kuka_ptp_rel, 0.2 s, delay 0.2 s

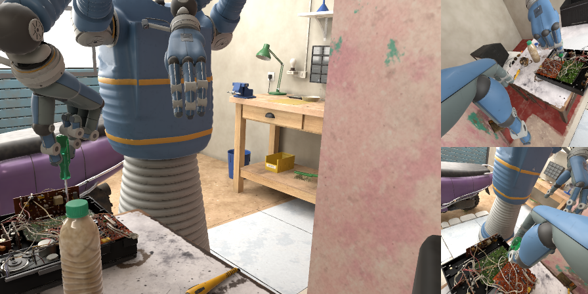R joints 119 14 -37 74 -149 93 14, 504 -575 236, -19 -3 -98, -47 88 6, 6, tips 26 53 197, 30 99 199, 11 71 102, -18 61 94. L joints 134 -8 62 110 79 44 -83, 482 -237 318, 0 0 -100, -86 50 0, 154, tips 26 17 196, 37 -167 198, 7 -168 200, -22 -169 194. Torso joints 335. Camera 1344 -842 464, -72 64 -25, 66 75 2

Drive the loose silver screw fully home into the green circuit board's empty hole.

R: PTP_REL {A1 -0.12, A2 0.29, A3 0.37, A4 -0.10, A5 -0.24, A6 -0.28, A7 0.17}
R: GRIP(0.3)
